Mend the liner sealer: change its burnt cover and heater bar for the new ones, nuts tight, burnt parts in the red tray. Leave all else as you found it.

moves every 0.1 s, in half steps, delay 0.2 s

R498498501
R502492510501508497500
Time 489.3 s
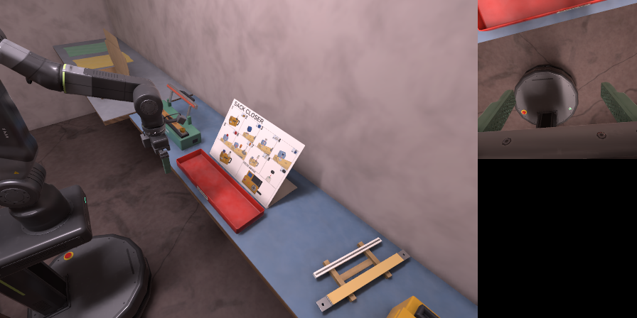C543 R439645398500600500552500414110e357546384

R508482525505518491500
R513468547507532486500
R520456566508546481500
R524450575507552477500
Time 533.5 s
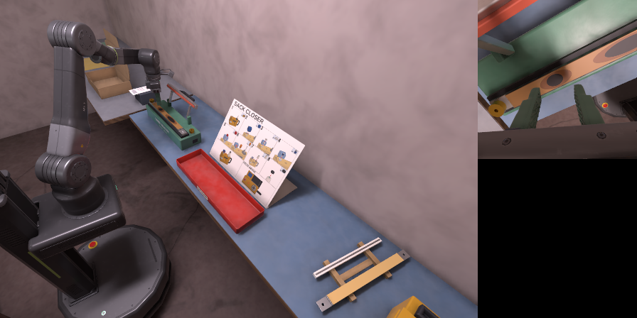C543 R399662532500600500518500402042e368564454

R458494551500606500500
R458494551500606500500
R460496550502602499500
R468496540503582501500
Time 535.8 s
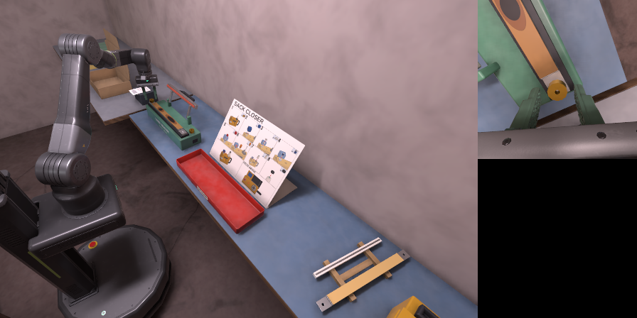C543 R381671553500600499404500471042e360577469

hold
hold
R501498497502500499460
R501498497502500499460
R499498498500500500460
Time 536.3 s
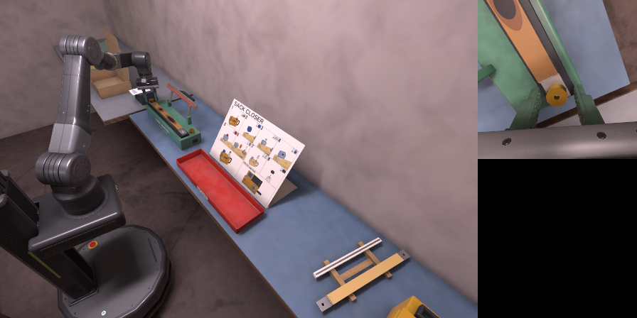C543 R381673553500600500404500471042e360578470

hold
R499498498500500500468
hold
R499498498500492500500
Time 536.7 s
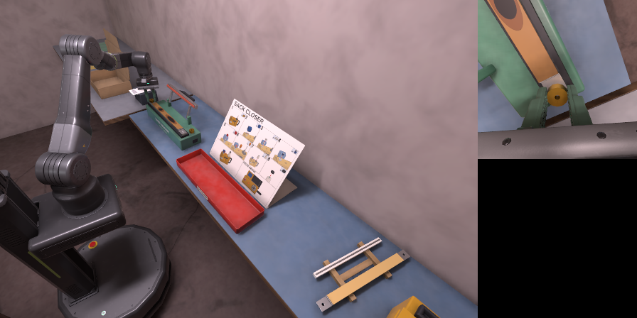C543 R382673553500600500404500471024e360578470

R499498498501454502500
R499498498501414502500
R499498498501396502500
R499498498500392500500
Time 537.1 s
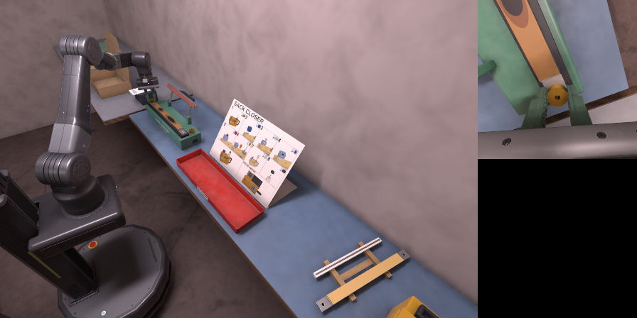C543 R382673553500600500409500458024e360578470

R498496496500392500500
R498496496501392502500
R498496496500392500500
R497496495500392500500
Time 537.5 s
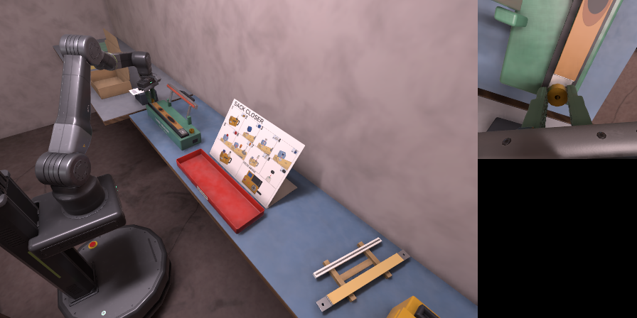C543 R382673553500600500467500406024e361578470

R497496495500392500500
R497496495500390500500
R497496495500390500500
R497496495500392500500
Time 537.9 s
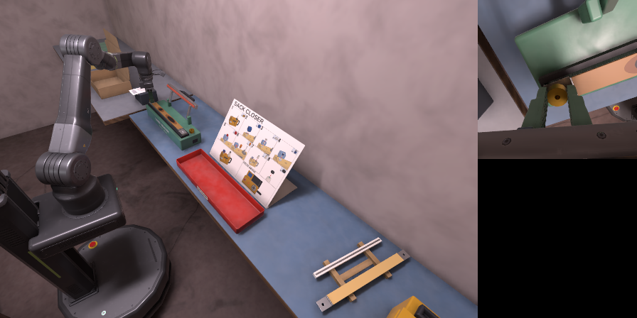C543 R382673554500600500546500411024e361578470

R499496494500392500500
R499496494500392500500
R499496494500392500500
R499494494500392500500
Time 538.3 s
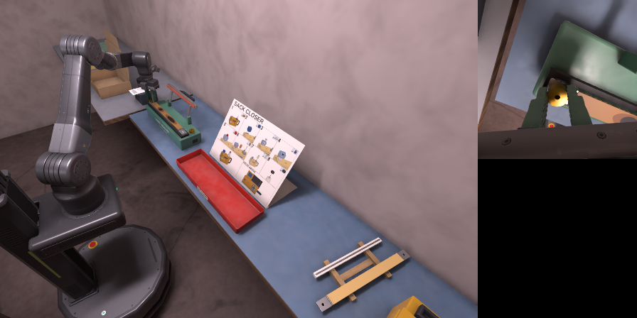C543 R382673554500600500596500474024e361578470

R499494494499392498500
R501494493499392498500
R501494493499390498500
R501494493499390498500
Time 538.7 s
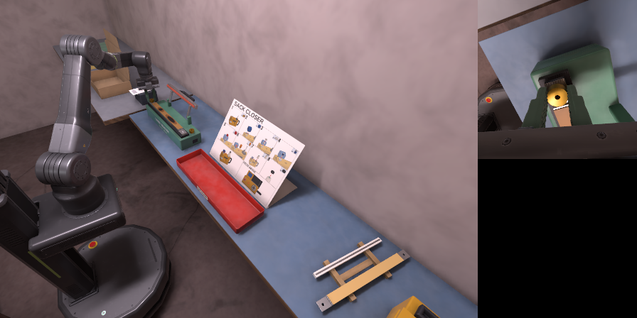C543 R381673554500600500585500552024e361578470

R502494495500392500500
R502494495500392500500
R502494495500392500500
R502494495500392500500
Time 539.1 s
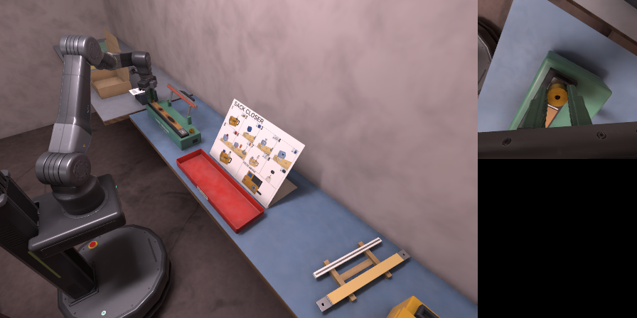C543 R381673554500600500520500598024e361578470

R503494496502392499500
R503494496502392499500
R503494496500392500500
R501492497500398500500
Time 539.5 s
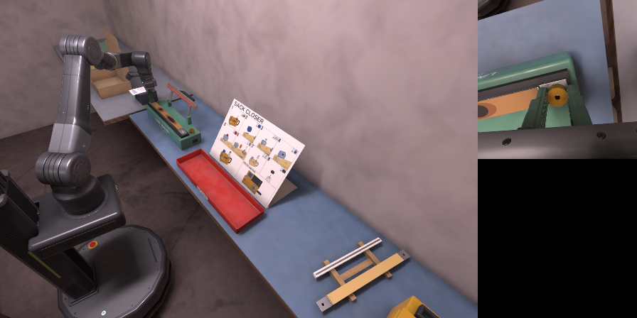C543 R381673553500600500442500581024e360578470

R501492497502436499500
hold
hold
R501494497500500500500
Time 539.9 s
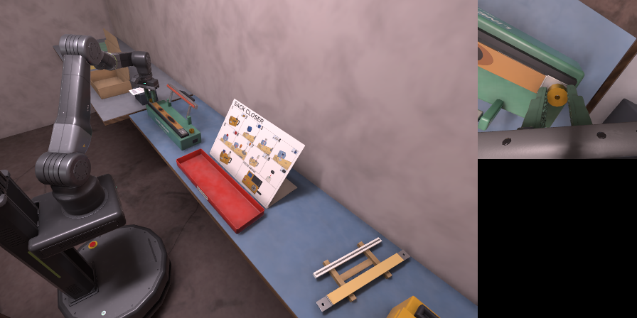C543 R381673553500600500404500527024e360578470

hold
hold
R501494497500500500510
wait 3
R499498498500508500500
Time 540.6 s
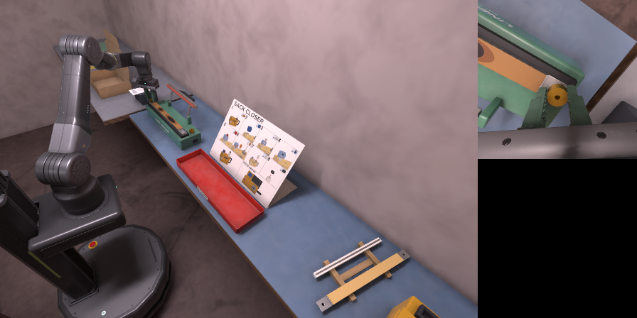C543 R381673553500600500403500526027e360578470

R499500498500546500500
R498500496500588500500
R498498496500606500500
R498498496500610500500
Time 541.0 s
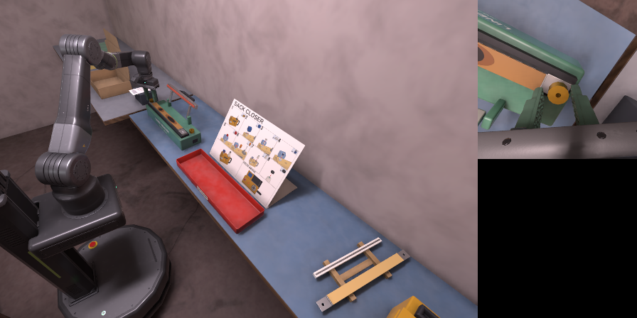C543 R382672553500600500408500540034e361578470

R499498498500612500500
R499498498500610500500
R499498498500610500500
R500500496500610500500
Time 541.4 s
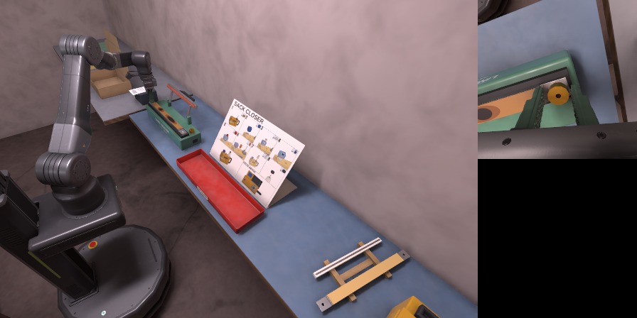C543 R381673553500600500466500594034e361578470

R500500496500610500500
R499498498500612500500
R499496498499612498500
R499498498500610500500
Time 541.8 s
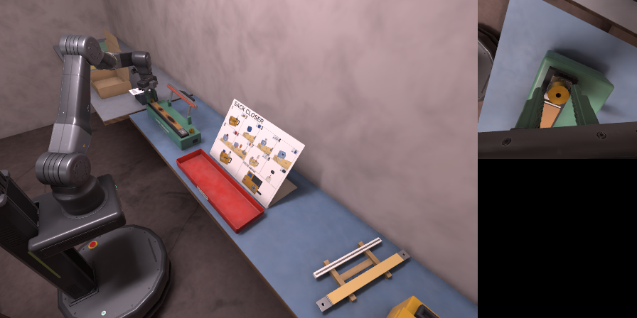C543 R382673553500600500547500588034e361578470

R499498498500610500500
R501498497500610500500
R498500496500610500500
R498498496500612500500
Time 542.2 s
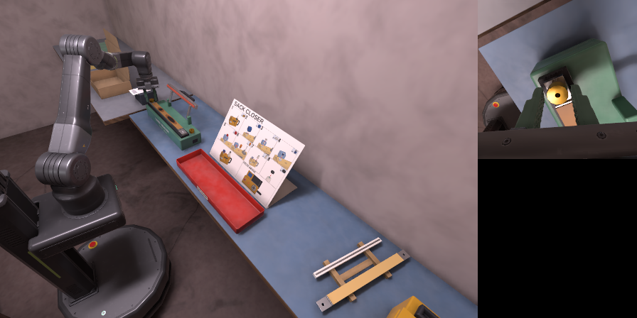C543 R381673553500600500597500524034e361578470

R499498498500612500500
R499498498500610500500
R499498498500610500500
R499498498500610500500
